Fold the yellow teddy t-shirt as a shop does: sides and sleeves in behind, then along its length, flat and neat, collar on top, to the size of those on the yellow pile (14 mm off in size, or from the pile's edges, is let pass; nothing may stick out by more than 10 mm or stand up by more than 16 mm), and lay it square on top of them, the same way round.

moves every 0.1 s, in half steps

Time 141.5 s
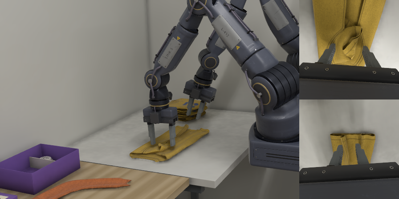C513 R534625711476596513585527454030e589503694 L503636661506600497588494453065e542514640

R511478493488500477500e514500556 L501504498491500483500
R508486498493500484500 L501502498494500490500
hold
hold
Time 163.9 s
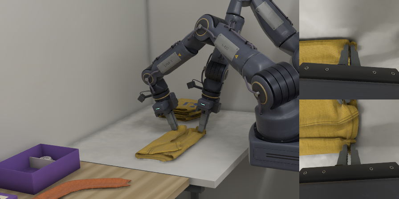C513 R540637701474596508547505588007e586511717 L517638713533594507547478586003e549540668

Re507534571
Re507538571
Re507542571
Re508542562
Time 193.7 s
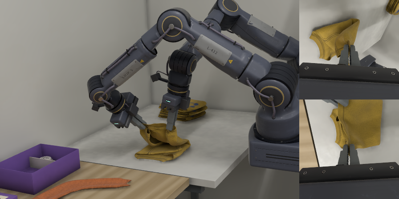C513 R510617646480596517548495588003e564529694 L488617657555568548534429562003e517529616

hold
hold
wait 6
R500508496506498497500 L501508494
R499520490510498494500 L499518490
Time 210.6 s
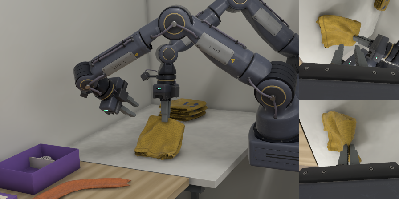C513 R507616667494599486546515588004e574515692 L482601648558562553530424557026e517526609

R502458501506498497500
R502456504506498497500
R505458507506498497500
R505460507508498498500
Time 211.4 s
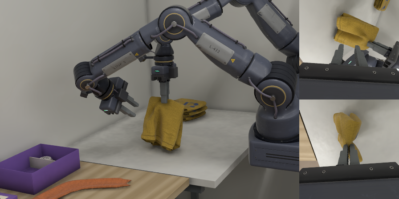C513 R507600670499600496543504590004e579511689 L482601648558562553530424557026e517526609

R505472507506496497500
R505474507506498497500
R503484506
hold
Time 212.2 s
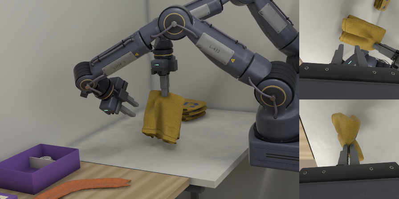C513 R508595671501600500541500591004e580510688 L482601648558562553530424557026e517526609

hold
hold
hold
hold
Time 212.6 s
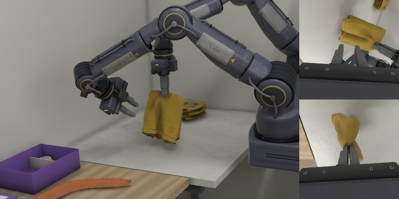C513 R508595671501600500541500591004e580510688 L482601648558562553530424557026e517526609

hold
hold
hold
hold
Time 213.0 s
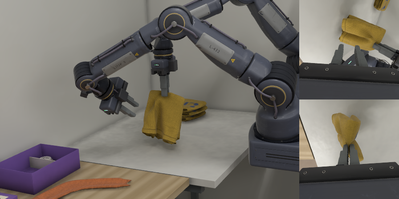C513 R508595671501600500541500591004e580510688 L482601648558562553530424557026e517526609

hold
R502498504495498504500
R505496507492498507500
R507496511487500506500
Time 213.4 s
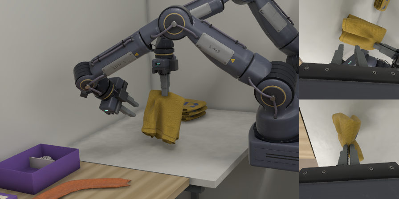C513 R508594672498600496541505591004e581509690 L482601648558562553530424557026e517526609

R506496510484500507500
R506494513482500508500
R506494513482498508500
R506494517478498510500
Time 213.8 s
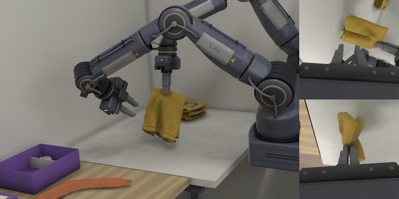C513 R509594675492598483539518590004e584507698 L482601648558562553530424557026e517526609

R506494517475500511500
R508494518475500511500
R509494517475498511500
R508494518472498512500
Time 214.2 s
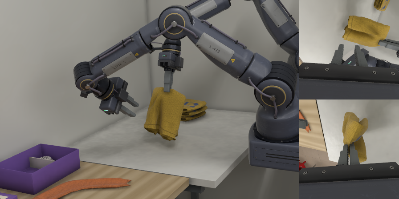C513 R510593678485593466536537585004e589506708 L482601648558562553530424557026e517526609

R508492518470500513500
R508494518470500513500
R508496518470498513500
R508496518470498513500
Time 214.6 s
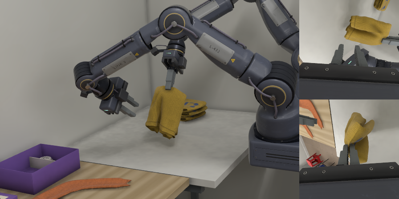C513 R511592682477582447532558575004e593508720 L482601648558562553530424557026e517526609

R508494518470500513500
R509494517470500513500
R507494516472498512500
R505494515473498510500
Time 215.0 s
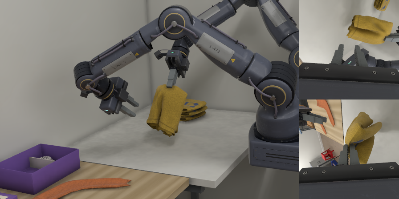C513 R512591686471567432525574562004e597512732 L482601648558562553530424557026e517526609

R505494515473500510500
R506496513475500511500
R505498512478498510500
R504498509480498507500
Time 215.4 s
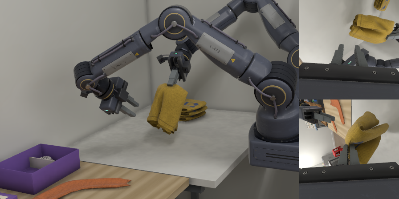C513 R513591689467552421519585548004e599518741 L482601648558562553530424557026e517526609

R504498509483500506500 L503498499
R505496507484500507500
R505496507487500506500
hold
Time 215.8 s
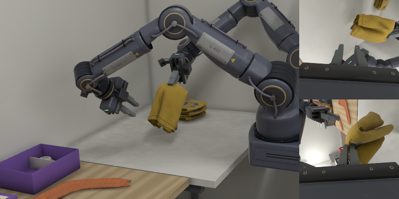C513 R513590690465543416516590540004e599523746 L482600648558562553530424557026e517526609

R502498501497500501500
hold
hold
hold
hold
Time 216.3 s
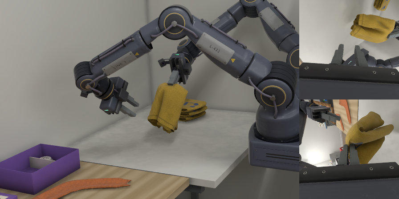C513 R513590690465542416516591539004e599523746 L482600648558562553530424557026e517526609

R504500498
hold
hold
hold
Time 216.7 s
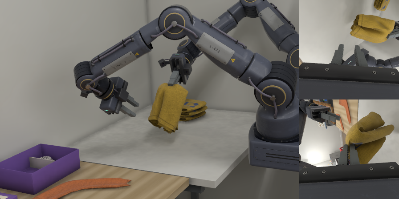C513 R513591690465542416516591539004e599523746 L482600648558562553530424557026e517526609

hold
hold
hold
hold
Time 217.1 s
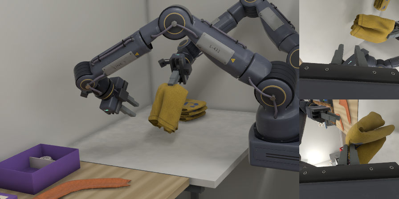C513 R513591690465542416516591539004e600523746 L482600648558562553530424557026e517526609

hold
hold
hold
hold
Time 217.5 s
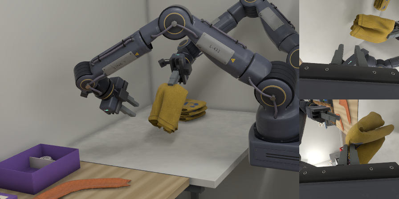C513 R513591690465542416516591539004e600523746 L482600648558562553530424557026e517526609

hold
hold
hold
hold
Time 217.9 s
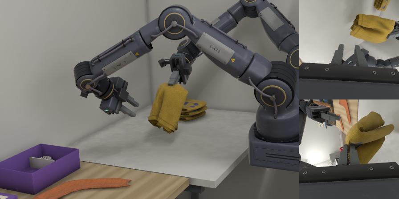C513 R513591690465542416516591539004e600523746 L482600648558562553530424557026e517526609

hold
hold
hold
hold
R504498498505498499500
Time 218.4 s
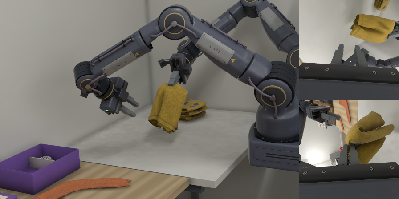C513 R513591690465543416516591539004e600523746 L482600648558562553530424557026e517526609

R504498498512496495500
R504496498516496493500
R504496498517496494500
R505498499517494494500
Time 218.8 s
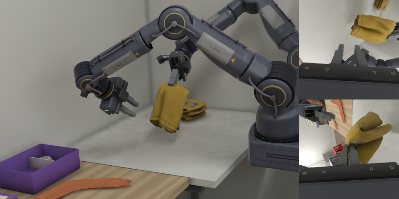C513 R514590689470553421519585550004e599519742 L482600648558562553530424557026e517526609

R505496499520494493500
R505496499520494493500
R506496497522492494500
R505498499522492494500
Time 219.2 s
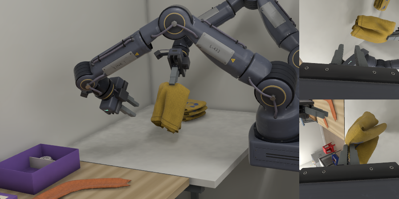C513 R514590689477566428520575563003e598515736 L482600648558562553530424557026e517526609

R505498499523492492500
R507498500525490493500
R507496500526490494500
R508496498526488494500
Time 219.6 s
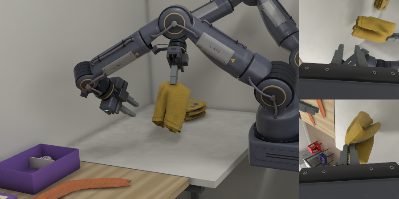C513 R515590689485579440518562576003e596511729 L482600648558562553530424557026e517526609

R508496498526488494500
R508498498528488495500
R508498498528486495500
R508498498528486495500
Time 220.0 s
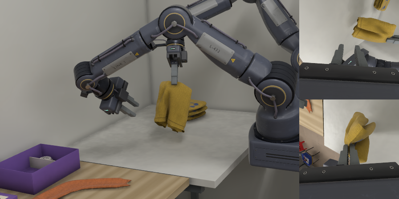C513 R517589689494589455512545588003e594508722 L482600648558562553530424557026e517526609

R508498498530486496500
R510498499531486499500
R511498497531484499500
R510498499531484499500
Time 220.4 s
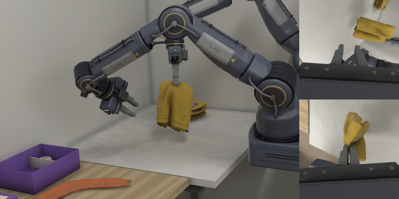C513 R518589688499597475503525597003e592506715 L482600648558562553530424557026e517526609

R508498498531482499500
R510498499530482501500
R511498497531482502500
R513498498530482504500
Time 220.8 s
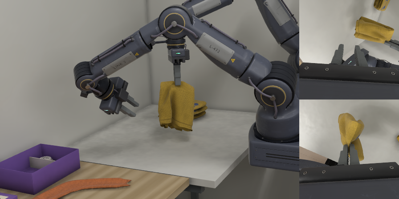C513 R520589687500600497490503599003e591504707 L482600648558562553530424557026e517526609

R512500500530480504500
R512500500529480505500
R510500499528480507500
R510498499528478507500
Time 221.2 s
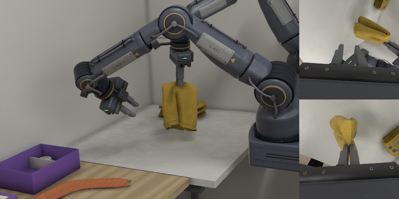C513 R521589687495598518476482595003e593502701 L482600648558562553530424557026e517526609

R513498498527476509500
R513498498527478509500
R512498500526478511500
R512498500524478511500
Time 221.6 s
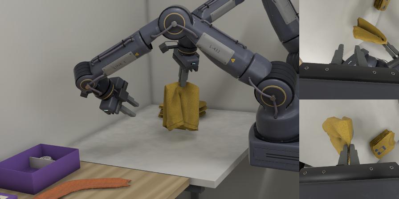C513 R523589687485593535463462585003e596499695 L482600648558562553530424557026e517526609

R512498500522478510500
R512500500522478510500
R512500500521478512500
R512498500520478514500
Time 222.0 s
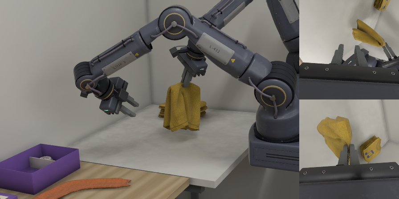C513 R525590687471585545454447571003e600497691 L482601648558562553530424557026e517526609

R512498500518478513500
R511500502518480513500
R509500501515480513500
R509498501514482512500
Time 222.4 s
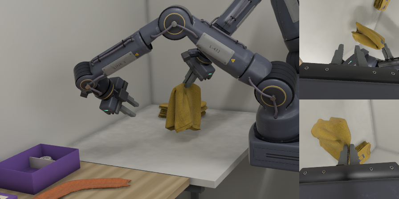C513 R527590687457576549450435557003e604495689 L482601648558562553530424557026e517526609

R510498499514482512500
R510500499514482512500
R509500501510484510500
R506500501505490507500
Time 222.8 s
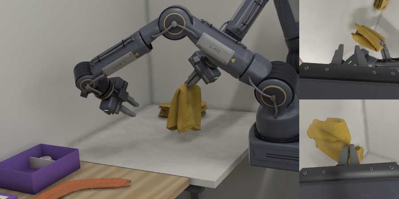C513 R528590686445568549449427545003e607494687 L482600648558562553530424557026e517526609

hold
hold
hold
hold
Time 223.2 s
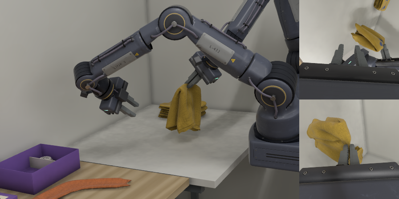C513 R528590687445567549450426545003e607494687 L482601648558562553530424557026e517526609

hold
R503496502
hold
R503498502
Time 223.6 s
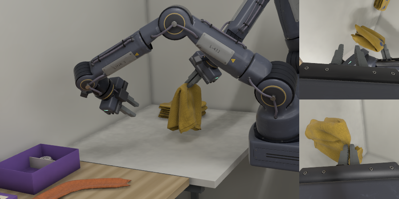C513 R528590687445567549450426545003e608494687 L482600648558562553530424557026e517526609

hold
hold
hold
hold
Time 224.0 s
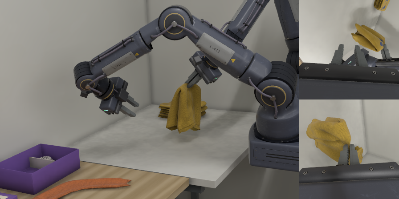C513 R528590687445567549450426545003e607494687 L482600648558562553530424557026e517526609

hold
hold
hold
hold
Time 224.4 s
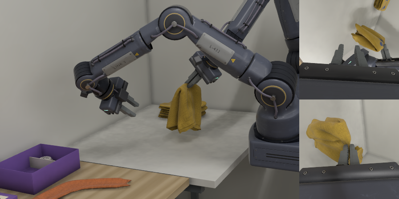C513 R528590687445567549450426545003e607494687 L482600648558562553530424557026e517526609

hold
hold
hold
hold
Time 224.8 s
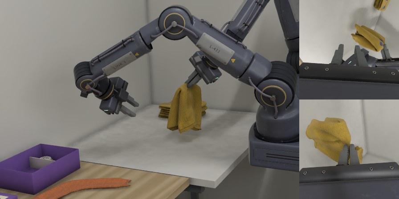C513 R528590687445567549450426545003e607494687 L482600648558562553530424557026e517526609

hold
hold
hold
hold
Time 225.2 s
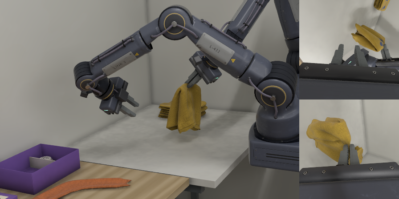C513 R528590687445567549450426545003e607494687 L482600648558562553530424557026e517526609

hold
hold
hold
R501504503502500501500
R497512505
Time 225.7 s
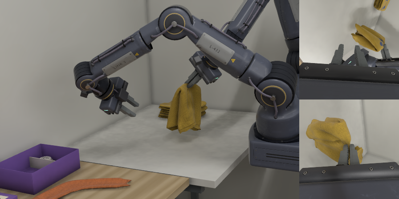C513 R528590687445567549450426545003e607494686 L482600648558562553530424557026e517526609

R496516507
R495518509498500499500
R495518509
R492518509498500496500
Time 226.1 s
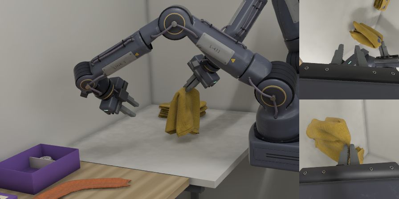C513 R526594688445568549450426545003e604496685 L482601648558562553530424557026e517526609

R490518510498500496500
R488520514496500495500
R487520515495500497500
R486522517496500495500
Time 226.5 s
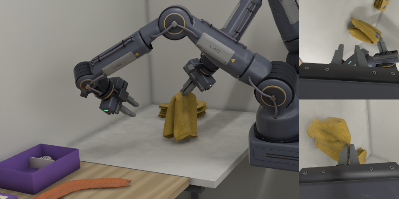C513 R523598691448571547447429547003e600497686 L482601648558562553530424557026e517526609

R483522518494500494500
R478522522493500492500
R474520524492500491500
R472520528488500489500
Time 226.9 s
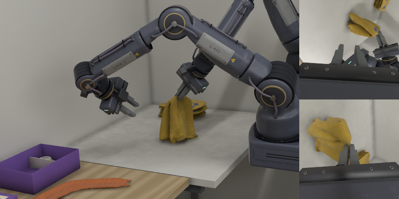C513 R519603695452576544443435551003e595500690 L482600648558562553530424557026e517526609

R470522529486498488500
R469524530487498486500
R469526530487500486500
R470528529486500485500
